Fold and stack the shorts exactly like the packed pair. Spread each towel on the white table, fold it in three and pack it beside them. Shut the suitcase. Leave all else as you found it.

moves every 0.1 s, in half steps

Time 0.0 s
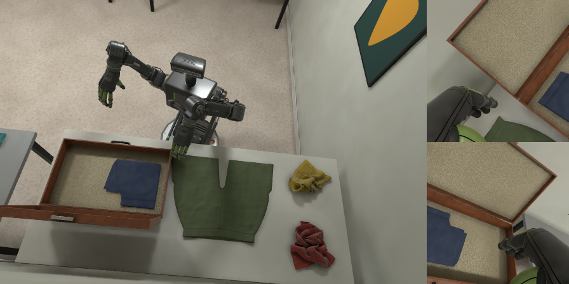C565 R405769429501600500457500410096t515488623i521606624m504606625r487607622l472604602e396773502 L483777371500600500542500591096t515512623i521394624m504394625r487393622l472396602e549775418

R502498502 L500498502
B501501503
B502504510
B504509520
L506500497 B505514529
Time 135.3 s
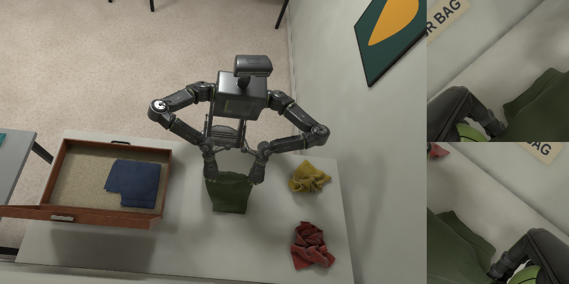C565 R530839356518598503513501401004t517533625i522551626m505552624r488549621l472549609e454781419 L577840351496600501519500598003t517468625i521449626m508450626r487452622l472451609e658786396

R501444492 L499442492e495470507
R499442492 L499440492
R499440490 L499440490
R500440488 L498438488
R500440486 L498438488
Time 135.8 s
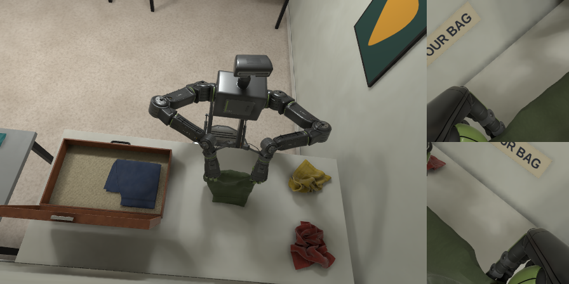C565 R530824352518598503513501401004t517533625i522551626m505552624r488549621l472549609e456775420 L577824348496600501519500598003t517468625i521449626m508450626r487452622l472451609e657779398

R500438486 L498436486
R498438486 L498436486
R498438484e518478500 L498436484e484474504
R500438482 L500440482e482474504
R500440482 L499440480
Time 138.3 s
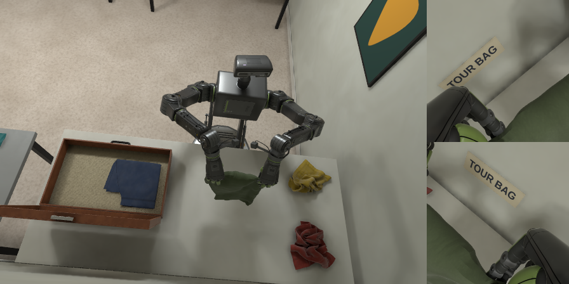C565 R529786337518598503513500401004t517533625i522551626m505552624r488549621l472549609e471763416 L575785332496600501519500598003t517468625i521449626m508450626r487452622l472451609e640765397

hold
hold
hold
hold
B500496500
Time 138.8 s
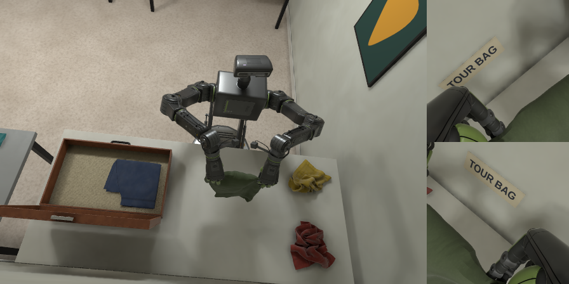C565 R529786337518598503513500401004t517533625i522551626m505552624r488549621l472549609e471763416 L575785332496600501519500598003t517468625i521449626m508450626r487452622l472451609e640765397

B500490500
R496498503502500500500 B500483500
B500476500
B500469500
B500463500
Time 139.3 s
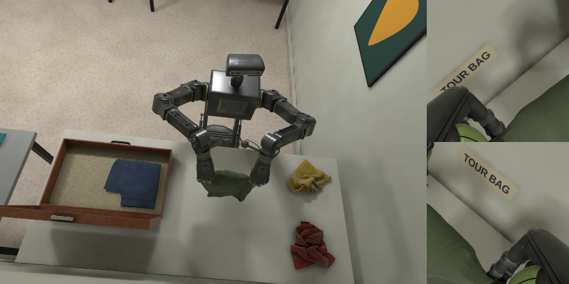C565 R517787338517598504513501401004t517533625i522551626m505552624r488549621l472549609e460763417 L563786333496600501519500598003t517468625i521449626m508450626r487452622l472451609e630765398

B500458499
B500453499
B500448500
B500444500
B500440500
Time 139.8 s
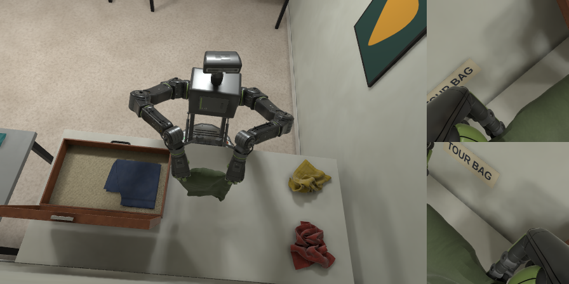C565 R489787340517598504513501401004t517533625i522551626m505552624r488549621l472549609e434763419 L535785335496600501519500598003t517468625i521449626m508450626r487452622l472451609e603765400

B499438499
B499436499
B500435499
B500434500
B500435500
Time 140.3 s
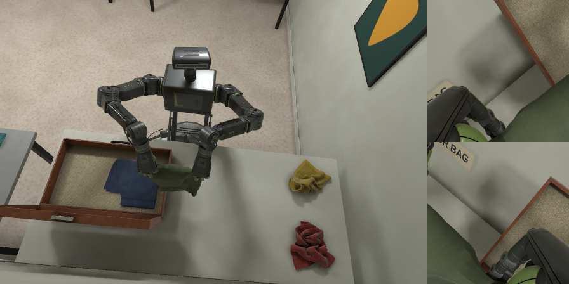C565 R453787344518598504513501401004t517533625i522551626m505552624r488549621l472549609e399763422 L499785339496600501519500598003t517468625i521449626m508450626r487452622l472451609e568765403

B500436500
B500437500
B500440499
B500443499
B500447500
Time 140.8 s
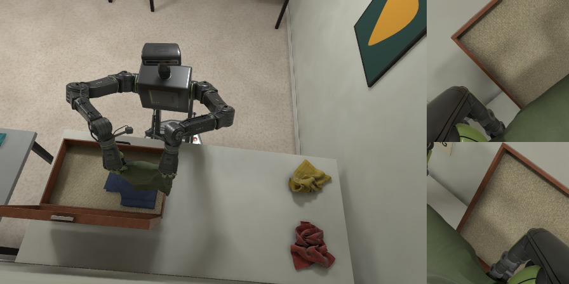C565 R419787347518598504513501401004t517533625i522551626m505552624r488549621l472549609e365763425 L465785342497600501519500598003t517468625i521449626m508450626r487452622l472451609e534765406

B500452500
B500457500
B500463500
B500469500
B500475499
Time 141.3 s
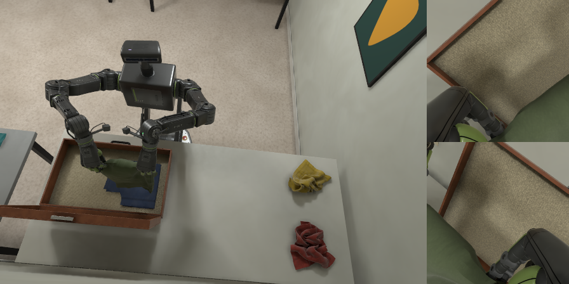C565 R398787348518598504513501401004t517533625i522551626m505552624r488549621l472549609e343763427 L444785343497600501519500598003t517468625i521449626m508450626r487452622l472451609e512765408

B500482500
B500489500
hold
hold
hold
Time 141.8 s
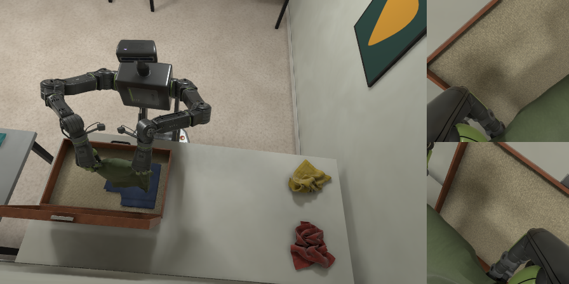C565 R395787349518598504513501401004t517533625i522551626m505552624r488549621l472549609e337763428 L441785344496600501519500598003t517468625i521449626m508450626r487452622l472451609e506765408

hold
hold
hold
hold
hold
hold
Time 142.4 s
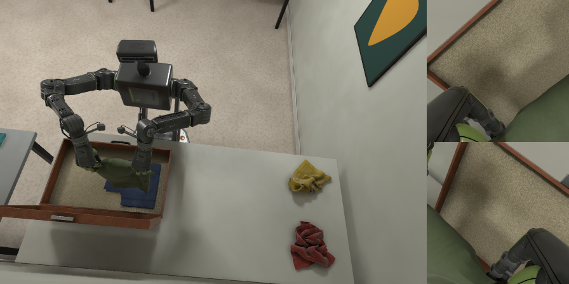C565 R394787349518598504513501401004t517533625i522551626m505552624r488549621l472549609e337763428 L441785344496600501519500598003t517468625i521449626m508450626r487452622l472451609e506765408

hold
hold
hold
hold
R500504498 L500504498
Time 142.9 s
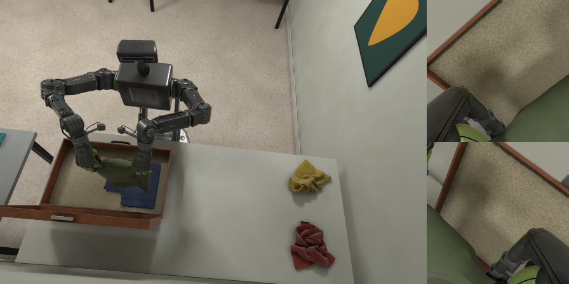C565 R395787349518598504513501401004t517533625i522551626m505552624r488548621l472549609e337763428 L441786344496600501519500598003t517468625i521449626m508450626r487452622l472451609e506765408

R501512494498500502500 L501512494498500502500
R501516490497498504500 L501518490
R503516490 L501518490498502502500
R501516490498500502500 L501518490
R500516488496500503500 L501516490499500504500
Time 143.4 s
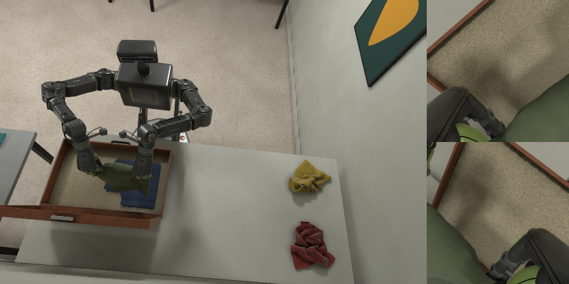C565 R395792345515599502514500401004t517533625i522551626m505552624r488549621l472549609e338765426 L440791340495600500520501598003t517468625i521449626m508450626r487452622l472451609e507768407

R500516488497498504500 L500518488
R500516488497498504500 L500518488498500502500
R500516486497500504500 L500518486498502502500
R500518484497500504500 L500518486499502504500
R502518484 L500518484
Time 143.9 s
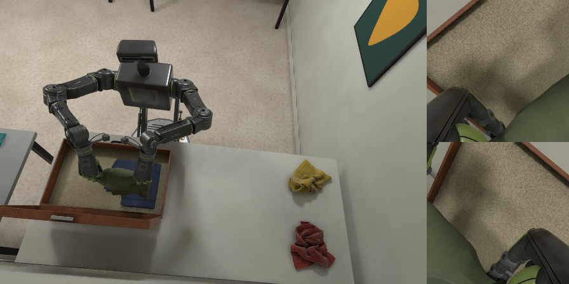C565 R394797340511599499514497401004t517533625i522551626m505552624r488549621l472549609e339767424 L440797336492600499521503598003t517468625i521449626m508450626r487452622l472451609e508772405

R502516484496498503500 L500518482498500502500
R500516482497498504500 L500518482496500503500
R499518480497498504500 L500518482497502504500
R499516480497498504500 L499518480
R499516480497500504500 L499518480498500502500
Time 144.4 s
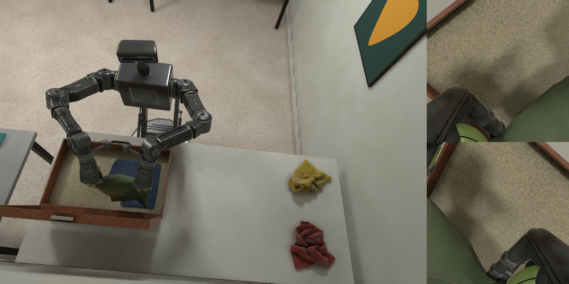C565 R394803334508600496516495401004t517533625i522551626m505552624r488548621l472549609e341770420 L440803329489599497522505597003t517468625i521449626m508450626r487453622l472451609e508776403

R499516480497500504500e515506488 L497516480499500504500
R499516478495498505500e517506488 L499516478499502504500
R499514476495498505500 L499514476497502504500
R499514474497500504500 L499514476e487510494
R498512470497500504500 L498510470496500503500
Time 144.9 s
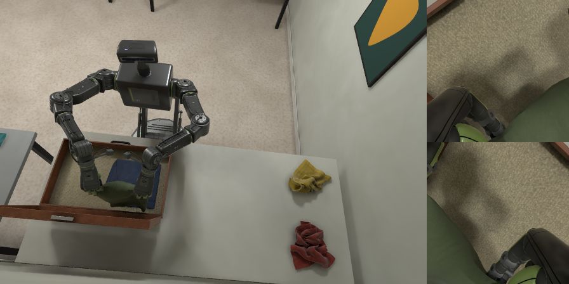C565 R394808326503600493517492402004t517533625i522551626m505553624r488548621l472549609e345772417 L439808322486599496523507597003t517467625i521449626m508450626r487453622l472451609e506780401

R497510466497500504500 L497510466497500504500
R495508466497500504500 L497512466
R498510470495500505500 L497510466499500504500
R499512480495502505500 L497510474497500504500
R499516490497502504500 L500514484
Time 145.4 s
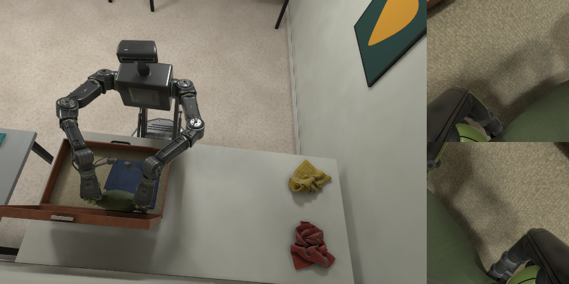C565 R393811318499599490517490402004t517533625i522551626m505553624r488548621l472549609e351776413 L439812313483598494523510597003t517467625i521449626m508450626r487453622l472451609e500784398

R500522498494500503500 L500520498494500503500
R501528506492500501500 L501526506494500503500
R500522516494500499500 L504524512494500501500
R499512522496500499500e479494511 L503514520494500501500
R500506530496500499500e476488515 L502508532494500503500
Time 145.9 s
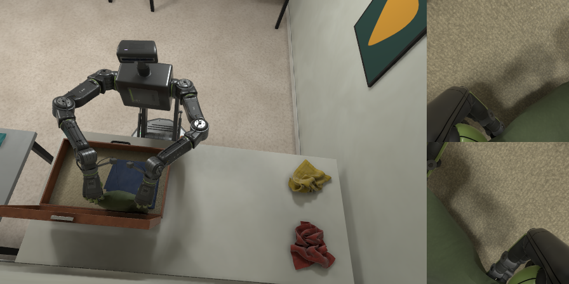C565 R393818320499599485517485403004t517533625i522551626m505553624r488548621l472549609e347776414 L439818315482598489523515596003t517467625i521449626m508450626r487453622l472451609e505787398

R503504538496500499500e474488518 L503504538
R503504538496500501500 L505504536496498501500e528496510
R502508532496500501500 L504508532e524496511
R501512526 L504512528498500500500e519498508
R501518524498500500500t503537483 L501518524498502500500e519508506
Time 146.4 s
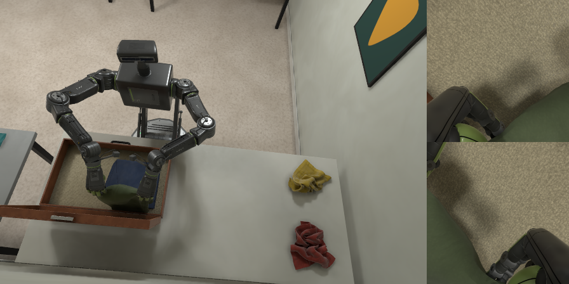C565 R394821328500598481517481403004t517533625i522551626m505553624r488548621l472549609e340774419 L440821323481597486522519596003t517467625i521449626m508450626r487453622l472451609e514787402

R501520522 L503518522496500503500
R501520520498500498500 L503520522
R500520518496500499500m500492496 L503520520498500500500
R500520518t503537482 L500520518
R500518518498500500500 L502518518498500500500
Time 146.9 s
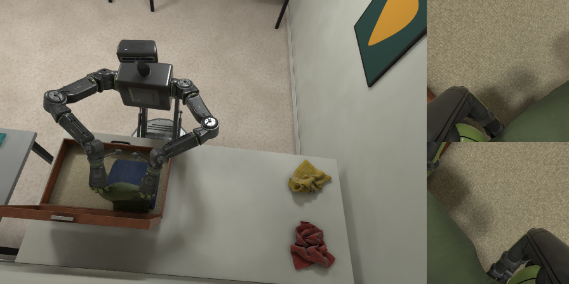C565 R394827333500598478517479404004t517534625i522551626m504553624r488548621l472549609e336775421 L440827328480597484522521595003t517467625i521449626m508450626r487453622l472451609e518789403

R502516516 L502516516496500501500
R502518514498500498500 L500516514
R500518514496500499500 L502518514498500502500
R500516512 L502516512496500503500
R501514510498500500500 L501514510
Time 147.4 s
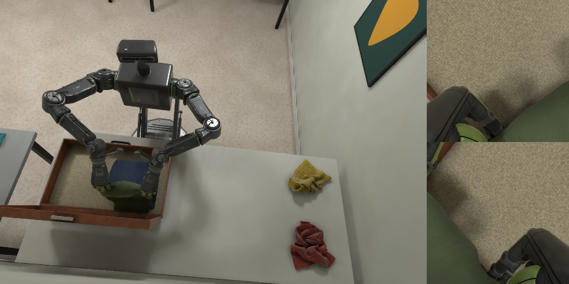C565 R395832336501597476516476404004t517534625i522551626m504553624r488548621l472549609e334777421 L440832331479596480522524595003t517467625i521449626m508450626r487453622l472451609e522792404

R501508508 L501508508
hold
hold
hold
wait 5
R500498512498500500500 L502498512498500500500
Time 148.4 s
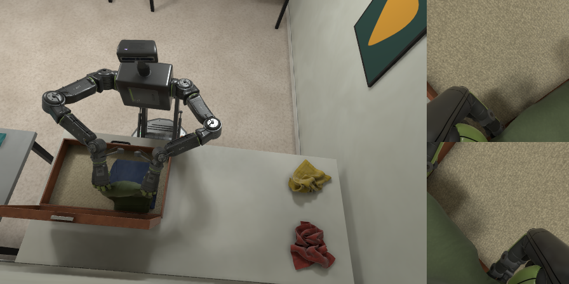C565 R395833336501597476516476404004t517534625i522551626m504553624r488548621l472549609e333777421 L440833331479596481522524595003t517467625i521449626m508450626r487453622l472451609e522793404

R501500520 L501500520
R501500526498500500500 L501500526498500500500e511498507
R500500528496500501500 L502500528496500501500e513498508
R500502530e489498510 L504502530e513500508
R502504530498500498500e491498509 L504504530498500500500
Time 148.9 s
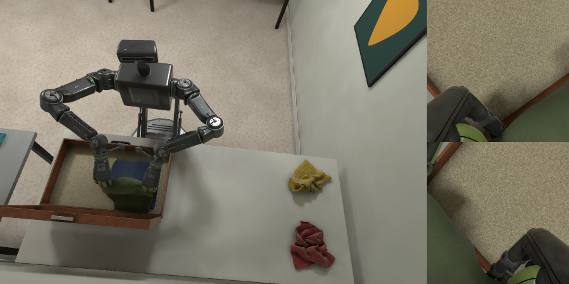C565 R395833343501596473517473405004t517534625i522551626m504553624r488548621l472549609e330777424 L441834338479595478522527594003t517467625i521448626m508450626r487453622l472451609e526793406

R502504530498500498500e487500510 L502502532498500500500
R502504532498500500500e489502508 L502502532496500501500
R503502534496500501500e489502508 L503502534
R503502536496500499500e487502510 L505504536498500500500
R503504536 L505504536496500501500
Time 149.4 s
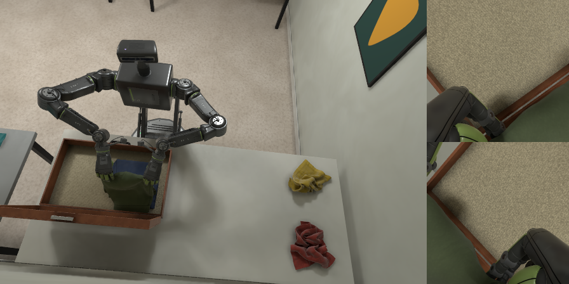C565 R396835351502595470516470406004t517534625i522551626m504553624r488548621l472549609e327777426 L442835346478594475522529593003t517467625i521448626m508450626r487453622l472451609e530794409

R503506536498500500500 L503506536
R503508534498500500500 L503508534
R502512530500498498500 L504512530
R502518528502498498500 L502516528500500498500
R501522526 L501522526501498496500
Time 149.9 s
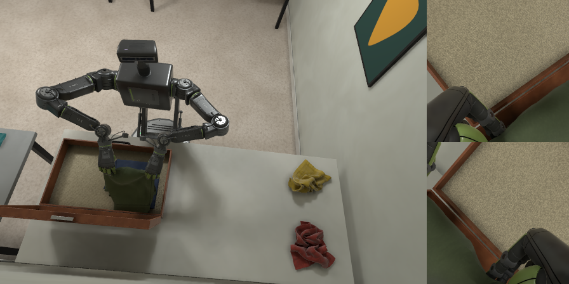C565 R397838359503595469517469406004t517534625i522551626m504553624r488548621l472549609e324780428 L442839354479594474522530593003t517467625i521448626m508450626r487453622l472451609e532796410

R501526526502500498500 L501526526
R501528526504500497500 L501528526502500498500
R501530524e496514499 L503530524502500498500e502508498
R501532524502498498500e496514499 L503532524502500498500
R501532524 L501530524
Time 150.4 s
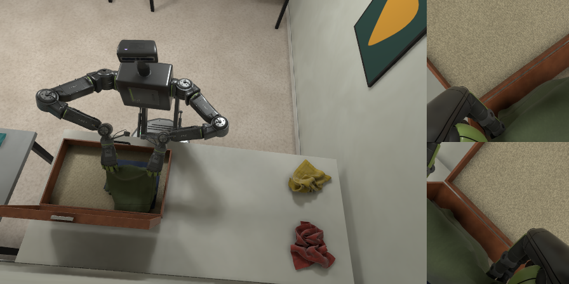C565 R397847365505596471517471406004t517534625i522551626m504553624r488548621l472549609e322784428 L443848361481595475522529593003t517467625i521448626m508450626r487453622l472451609e533799410

R501532524502500498500 L501530524501500496500
R501528524504500497500 L503530524501498496500
R501526524 L501526524
R503524522502498498500 L501524524500500498500
R503524524502498498500 L501524524501500496500
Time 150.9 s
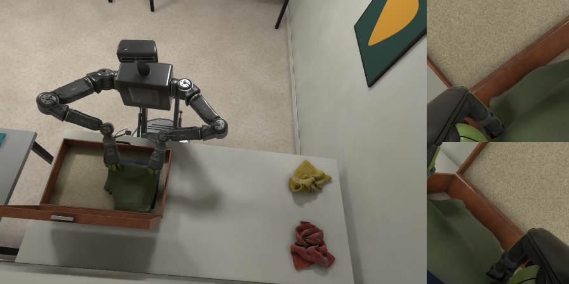C565 R398855371507596474517473405004t517534625i522551626m504553624r488548621l472549609e320790427 L443856367484596476522527594003t517467625i521448626m508450626r487453622l472451609e532804409

R501522524502500498500 L501524522
R501520522502500498500 L501520522502500498500
R501520520504498497500e498510500 L503520522501498496500
R501520520504498497500e498508500 L501518520
R503518520 L501518520500500498500
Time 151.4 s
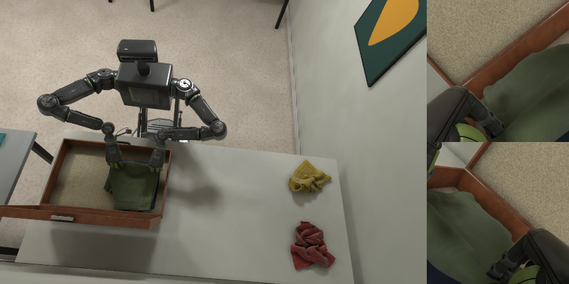C565 R398862377509597476517475405004t517534625i522551626m504553624r488548621l472549609e319793427 L444862372487596477522525594003t517467625i521448626m508450626r487453622l472451609e531807408

R503516520502500498500 L503518520502500498500
R502516518502500498500 L502516518
R500514516502500498500 L500512514500500498500e491502495
L501506510500500498500
R501500504 L501500506
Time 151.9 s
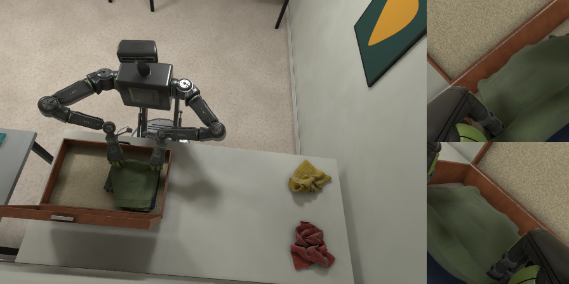C565 R398866381511597477517476404003t517534625i522551626m504553624r488548621l472549609e318797427 L444867376489597478522524594003t517467625i521448626m508450626r487453622l472451609e530809408

R500498502
hold
R501500504
R503504510504500499500 L503504508504500497500
R504510514506500499500 L504510514506500497500
R504512518508498499500 L504514518508500497500
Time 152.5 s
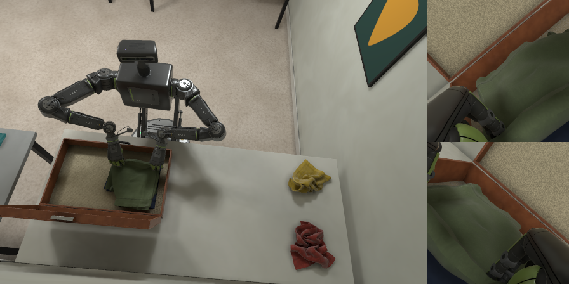C565 R399867382511597480516478404003t517534625i522551626m504553624r488548621l472549609e319798427 L445868377490597480522522595003t517467625i521448626m508450626r487453622l472451609e530809408

R505514520508498501500 L505516520507498495500
R504516518510500501500 L505514520507498495500
R504516516510500499500e503502496 L502514518509500495500
R502512512508500497500e506496497 L502514514507500495500
R502512512508500499500e500498498 L501512510506500497500
